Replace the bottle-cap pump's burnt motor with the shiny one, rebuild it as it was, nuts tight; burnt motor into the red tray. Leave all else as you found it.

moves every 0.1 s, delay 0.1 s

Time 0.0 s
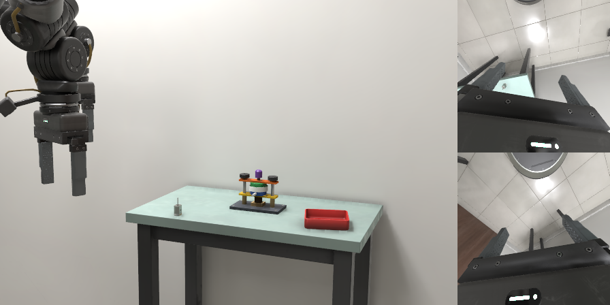C510 R430558487500600500434500575110e442454432 L412548574500600500434500575110e349473569

hold
B503500502
B511500507
B522500513
B533501520
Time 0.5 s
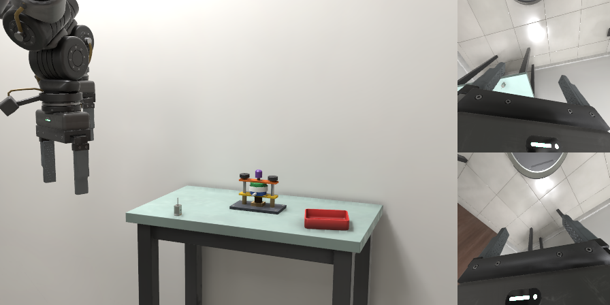C510 R431557490500600500433500574110e444454434 L412548576500600500433500574110e350473570

B543501526
B552501531
L500501502 B558502533
R500500501 B563502538
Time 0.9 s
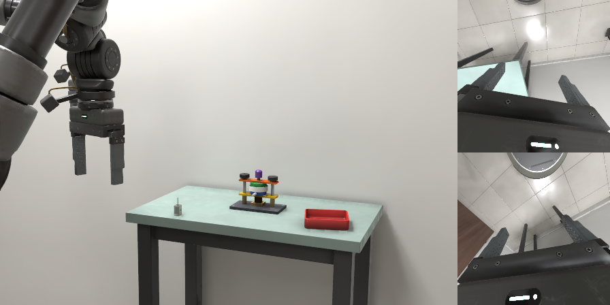C510 R443558515500600500426500567110e462454461 L417548599500600500426500567110e354473587

B567502539
B567502539
B567503540
B563502538
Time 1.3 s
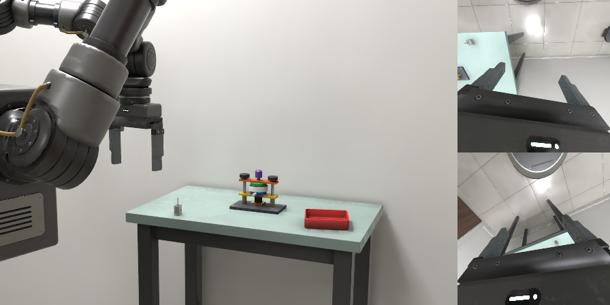C510 R455558547500600500419500558110e480454496 L419548628500600500419500558110e358473608

B558502533
B551502530
B543501526
B534501519
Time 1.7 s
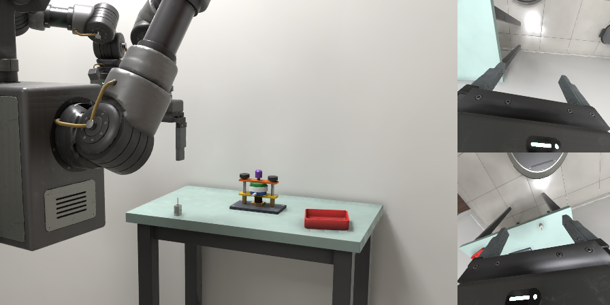C510 R462558573500600500414500550110e491454524 L418549650500600500413500550110e359473625

B523501513
R500499497 L500498497 B512501507
hold
hold
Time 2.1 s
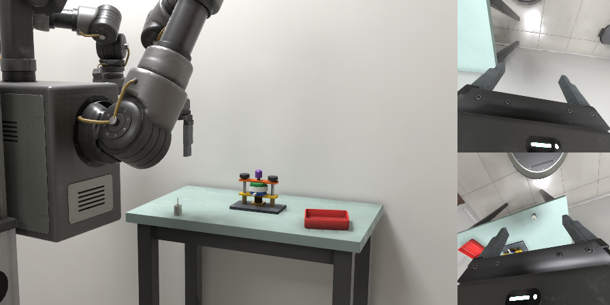C510 R463558580500600499412500548110e494454532 L417549656500600500412500548110e360473630

hold
hold
hold
hold
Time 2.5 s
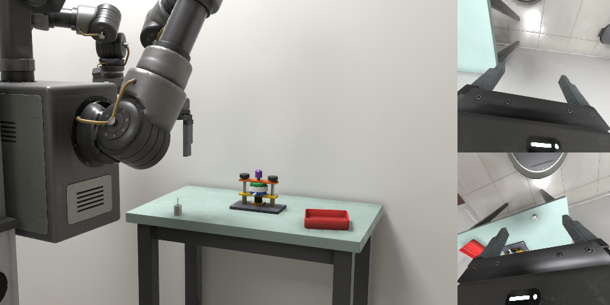C510 R463558580500600500412500548110e494454532 L417548656500600500412500548110e360473629

hold
hold
hold
R500500501500501500500 B500500500
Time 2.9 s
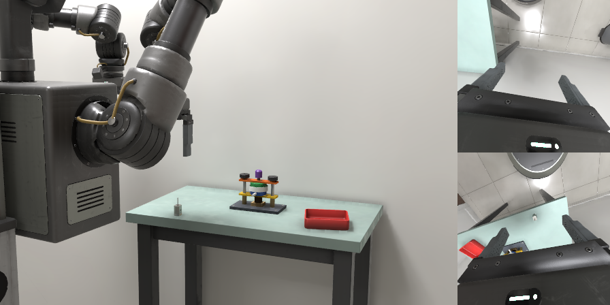C510 R463558580500600500412500548110e494454532 L417548656500600500412500548110e360473629

R502500501500504500500e507504502
R505500502500509500491e514509505
R512500506500520500500e522514508
R518500510500531500483e520514507
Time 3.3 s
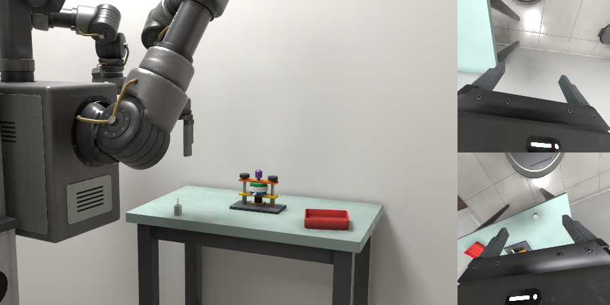C510 R466558581500600500421500561102e499457534 L417548656500600500412500548110e360473629

R522500513500538500500
R523499514500543500491
R524499514500545499500
R525500514500545499492
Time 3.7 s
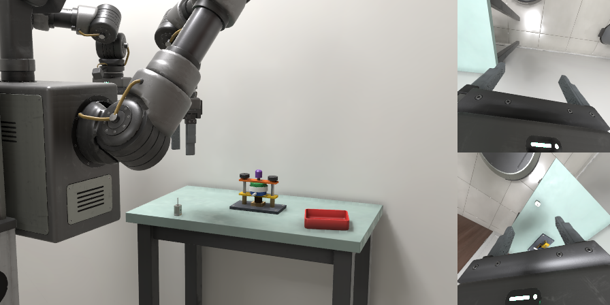C510 R476557587500600499472500596084e505462535 L417548656500600500412500548110e360473629

R525500515501545500500e514512505
R525499515501544500491e516514505
R525499514500545500500
R525500514500546500492
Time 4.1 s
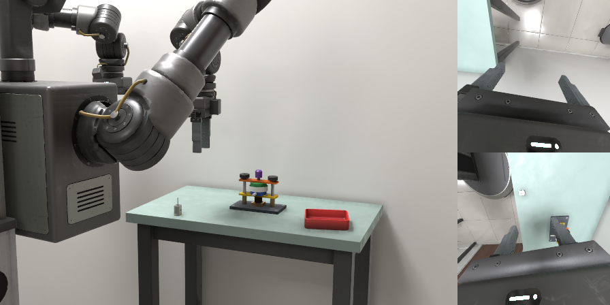C510 R487557594499600500538501592067e511467537 L417548656500600500412500548110e360473629

R524500515500545499500
R524500515500544499491
R525499515500545499500
R525499514501545500492e504508506
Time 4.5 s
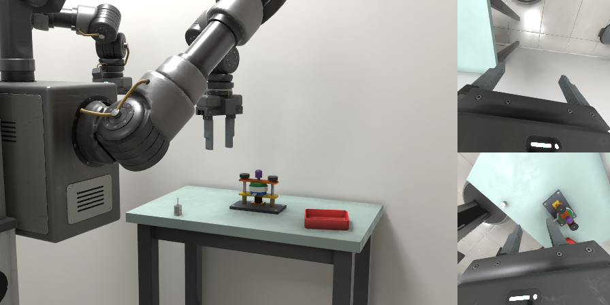C510 R497557600500600499588501548050e514472541 L417548656500600500412500548110e360473629

R525500514501545500500
R524500514500544500493
R521500512500538499500
R517501510500531499500
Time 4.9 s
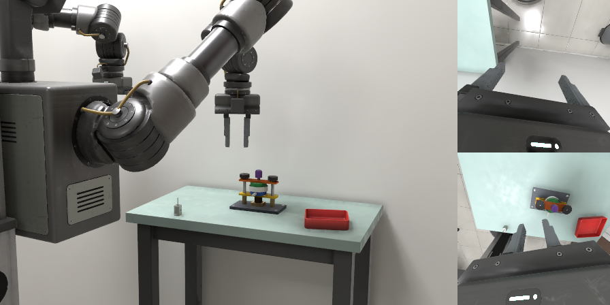C510 R508557606499600500599501486035e516476544 L417548656500600500412500548110e360473629

R510504506500519500500
R504508503500509500500
hold
R500502500
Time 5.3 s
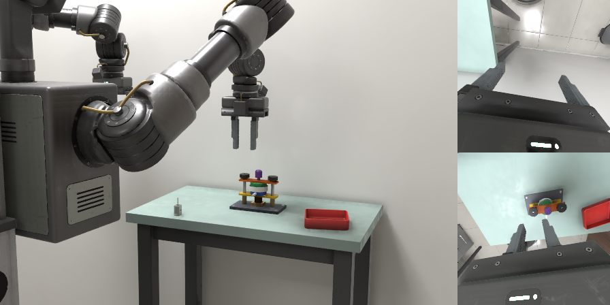C510 R510560608499600500595500468035e517479546 L417548656500600500412500548110e360473629

hold
hold
R500494500500501500500
R500488500500504500500
R500488500500514499500
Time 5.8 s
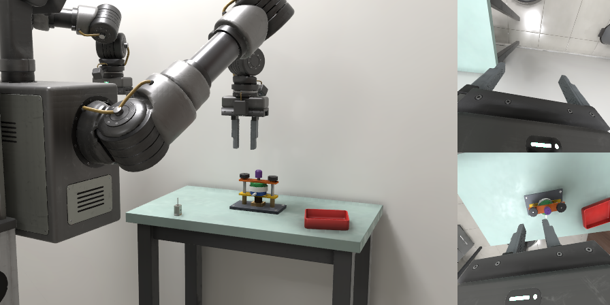C510 R510557608500600500594500466035e516477545 L417548656500600500412500548110e360473629

R500492500500526499500
R500497501500539500500e499499500
R500501501501548500495e500499499
R500503500500553500500e500500500
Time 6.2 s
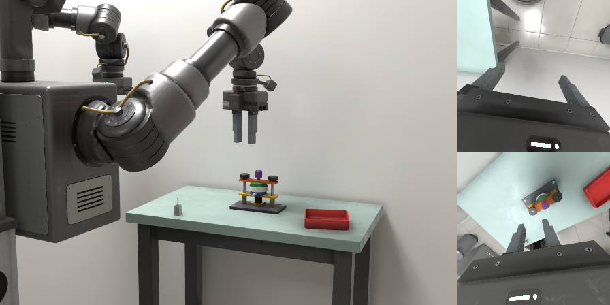C510 R510556608500600500563500422034e516477545 L417548656500600500412500548110e360473629

R500503500500554500500e501502501
R500503501500555500500e502503501
R500503500500554500500e501502501
R500503500500555500500e501502501
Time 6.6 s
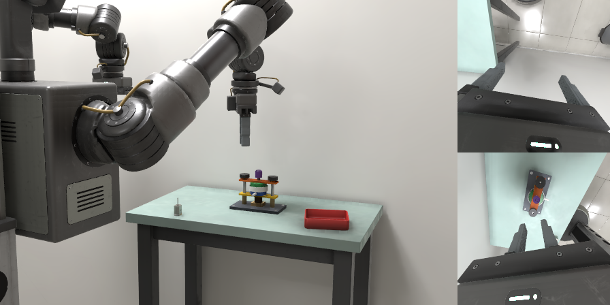C510 R511557608500600500487500401030e517478546 L417548656500600500412500548110e360473629

R500503500500554500500e500501500
R500503501500554500500
R500503501500555500500e501502501
R500504501501555500500
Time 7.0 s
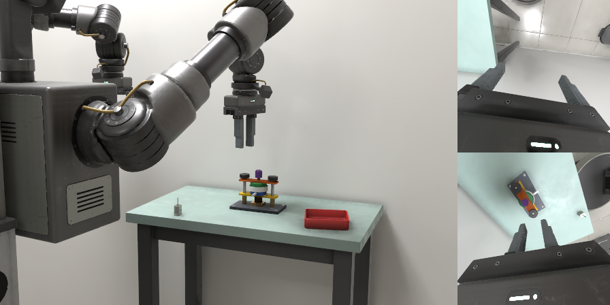C510 R511558608500600499419500441030e517479547 L417548656500600500412500548110e360473629

R500503500501555500500e501501500
R500503500500555500500e500501501
R500504501500553500500
R500512501500549500500
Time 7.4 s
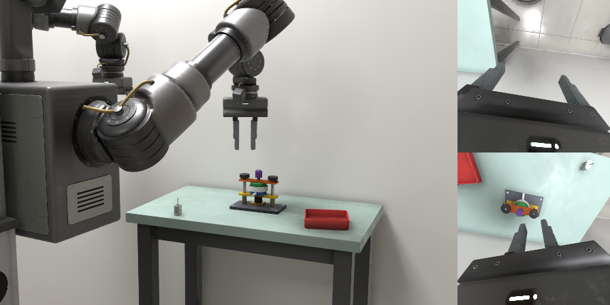C510 R510560609500600500402500517030e518481547 L417548656500600500412500548110e360473629

R501523500500542501500e512518504
R500533500500528501500
R500537500500514500500
R500531500
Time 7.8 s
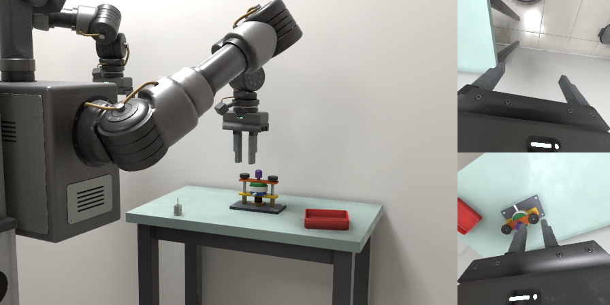C510 R511573609500600499418500558030e523490550 L417548656500600500412500548110e360473629

R500519501501501500500
R499509500
hold
hold
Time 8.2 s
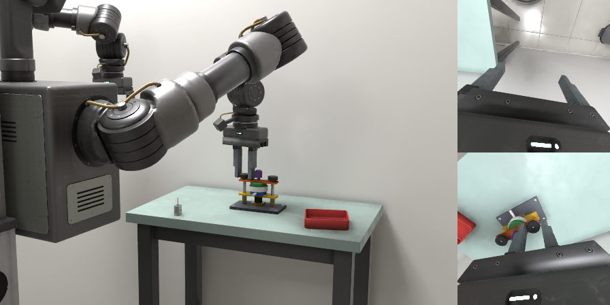C510 R511578609500600500419500559030e525493551 L417548656500600500412500548110e360473629

hold
R500499500
R501498499500500500470
hold
R500500500
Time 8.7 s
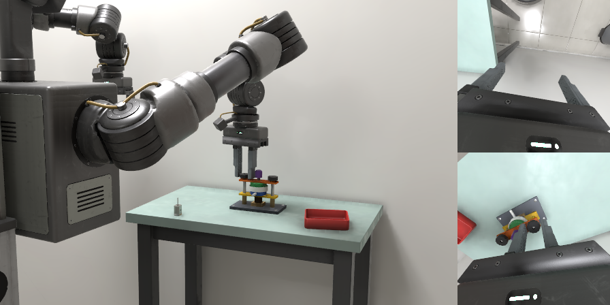C510 R511578609500600500419500558030e525493550 L417548656500600500412500548110e360473629

hold
hold
hold
hold
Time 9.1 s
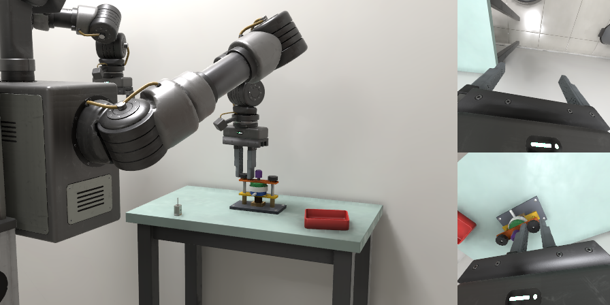C510 R511578609500600500419500559024e525493550 L417548656500600500412500548110e360473629

hold
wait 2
R500500499500495500500
R499500499500487500500
R499500499500469500500e495493500
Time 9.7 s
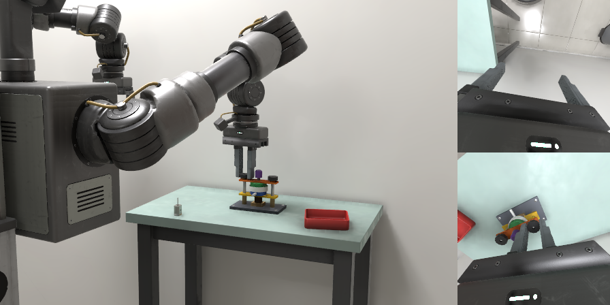C510 R511578609500600500414500552024e525493550 L417548656500600500412500548110e360473629

R499500499500450500500
R500500499500442500500
R500500499499440499500e493489500
R500500499499440499500e496494500
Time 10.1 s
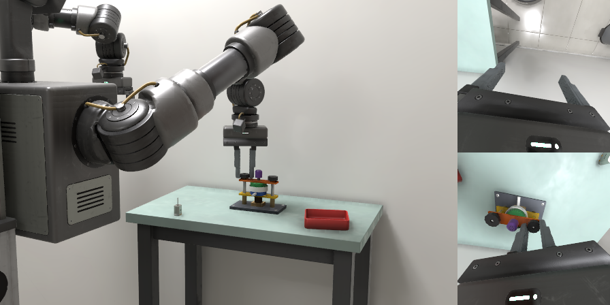C510 R511578609500600500403500475024e522489550 L417548656500600500412500548110e360473629

R500500499500441499500
R501500499500441499500e499499500
R501500500500441499500
R501500500500441499500e501501500
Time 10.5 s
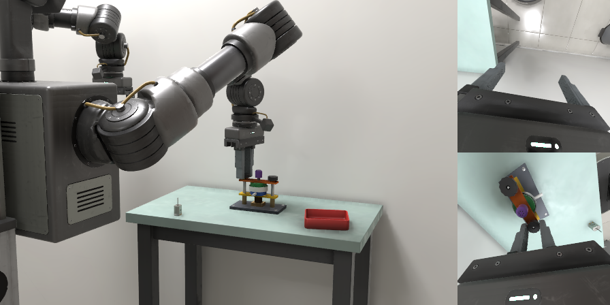C510 R510578609500600500458500409024e522488550 L417548656500600500412500548110e360473629

R501500500500441499500
R501500500500441500500e501501499
R501500500500442500500
R501500501500441500500e500500500
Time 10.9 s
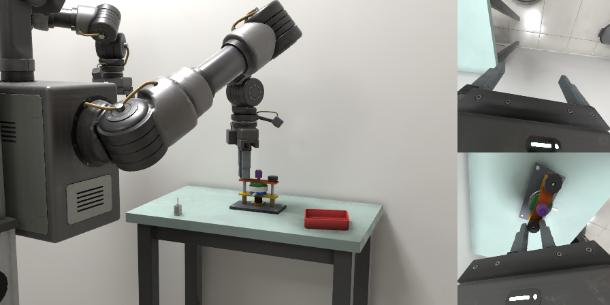C510 R510578609500600500542500409024e522488550 L417548656500600500412500548110e360473629

R501500501500440500500e501501500
R501500501500440500500e501501500
R501500501500441500500e500500500
R501500501500442500500e500500500
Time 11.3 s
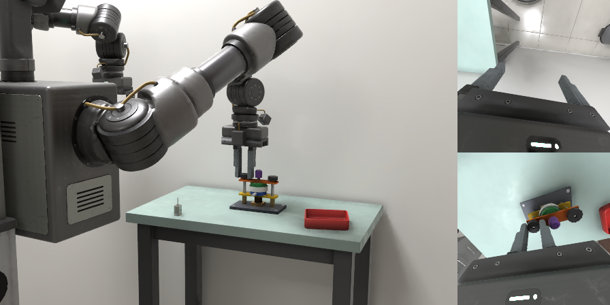C510 R511578608500600500597500475024e522488550 L417548656500600500412500548110e360473629

R501500502500441500500e500501500
R500500502500441499500
R500500502501441499500e500500500
R500500501501441500500
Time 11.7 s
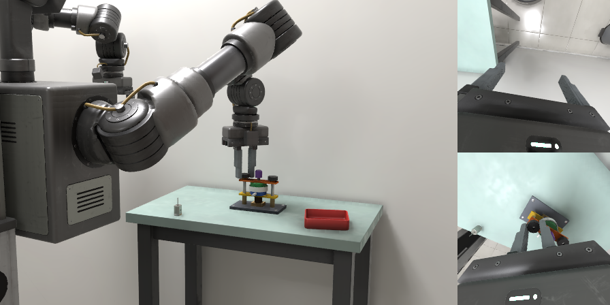C510 R511578608500600500581500558024e522488550 L417548656500600500412500548110e360473629

R499500501500441500500e501501500
R499500501500440500500
R499500501500443500500e501501500
R499500501500453500500
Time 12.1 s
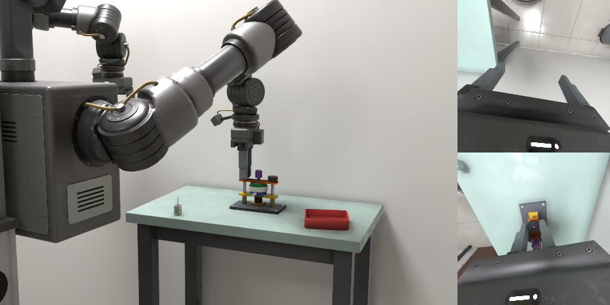C510 R511578609500600500508500600024e522488550 L417548656500600500412500548110e360473629

R499500501500465501500
R499500500500480501500
hold
hold
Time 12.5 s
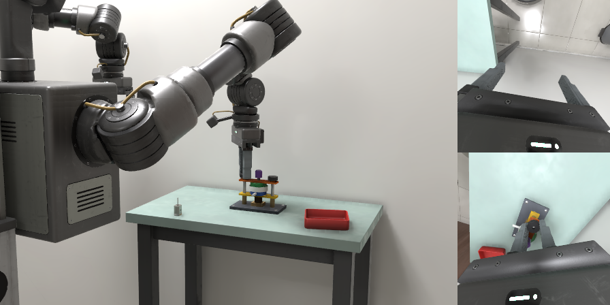C510 R511578609500600500475500597024e521487550 L417548656500600500412500548110e360473629

hold
R499500500500505500510
R499500500500513500505
R499500500500532500500
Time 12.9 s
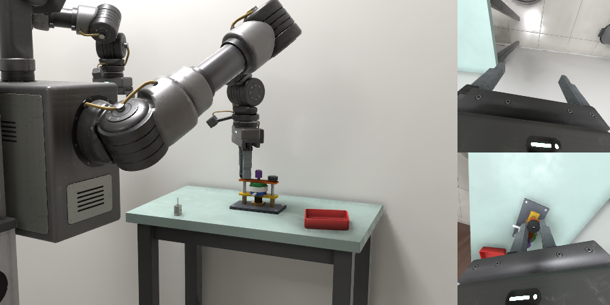C510 R511578609500600500483500599029e522488550 L417548656500600500412500548110e360473629

R500500500500550500500
R500500500500559500500
R500500500500560500500
R500500500500561500500e504507500
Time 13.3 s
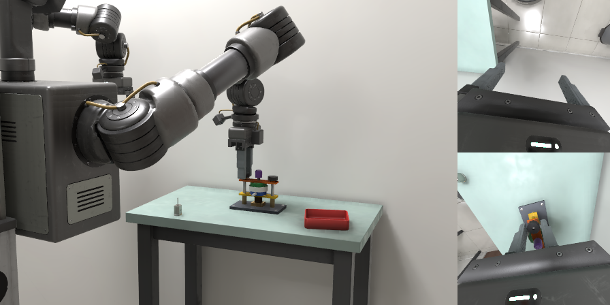C510 R511578609500600500560500580029e524492551 L417548656500600500412500548110e360473629

R500499500501560500500e501501499
R500499500501559500500
R500500500500560500500e500499500
R500501500500560500500e499498500
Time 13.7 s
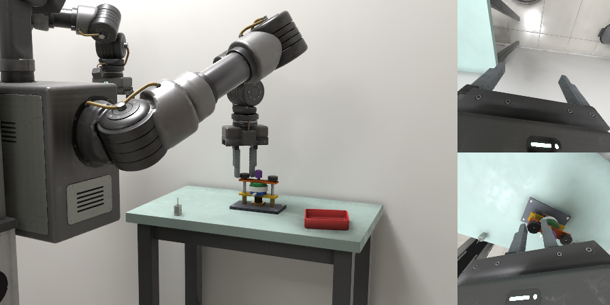C510 R511578609500600500600500503029e525493550 L417548656500600500412500548110e360473629

R500500500500560500500e498496500
R500500500500559500500
R500499500500560500500e499499500
R500500499500560500500e500500499
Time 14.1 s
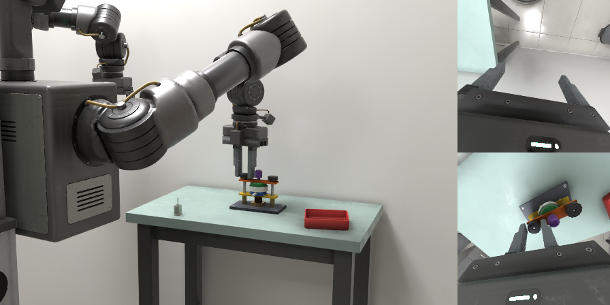C510 R511578609500600500566500425029e525493550 L417548656500600500412500548110e360473629

R500499500500561500500e499498499
R500500500500560500500e500499499
R499500500500560500500e500501500
R500500500500560500500e500500500
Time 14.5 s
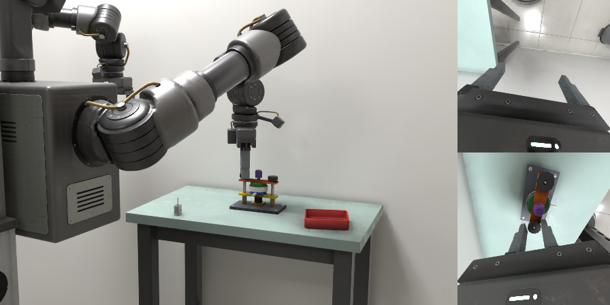C510 R511578609500600500482500402029e525492550 L417548656500600500412500548110e360473629

R500500500500560500500
R500500500500560500500e499499500
R500500499500560500500
R500499500500560500500e499498500
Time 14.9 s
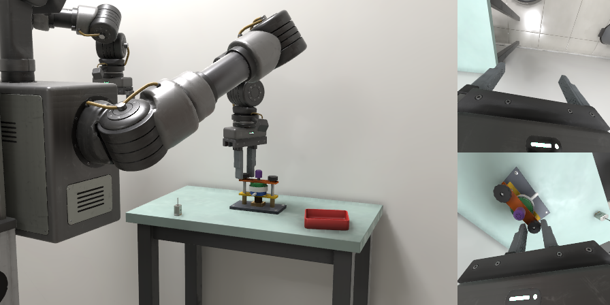C510 R511578609500600500412500452029e525493551 L417548656500600500412500548110e360473629

R500500500500558500500e500498499
R500500500500548500500
R499500500500534500485
R500500500500514500500
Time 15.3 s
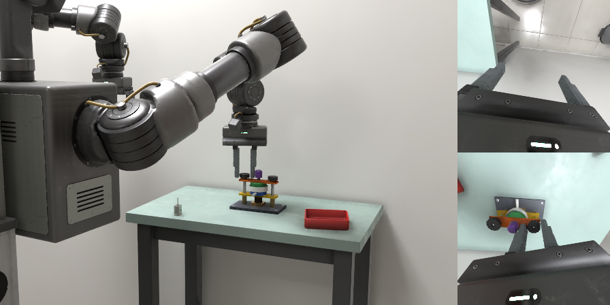C510 R511578609500600499402500521029e525494551 L417548656500600500412500548110e360473629

R500500500500494500500
R500500500500470500500e497493498
R500500500500450500500
R500500500500441500500
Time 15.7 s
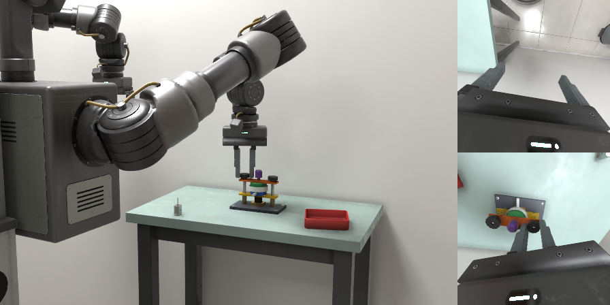C510 R511578609500600500402500483024e524492551 L417548656500600500412500548110e360473629

R500500500500440500500e494489498
R500500500500440500500
R501500500500440500500e498496499
R501500500500440500500
